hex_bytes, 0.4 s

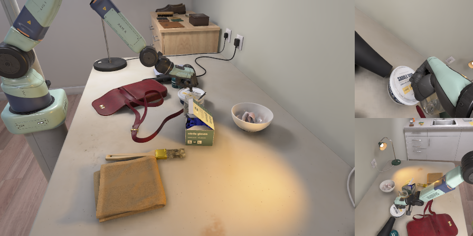R 60 430 868, 33 95 1, 94 -33 5, 0, tips 21 44 80, 18 46 124, 6 43 74, -10 40 66, -22 39 59. Camera 497, 0 56 83, 100 0 0

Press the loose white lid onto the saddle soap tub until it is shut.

7FF7A98FF800800800FFF80080080080A7F47FD800800800800800800800800800
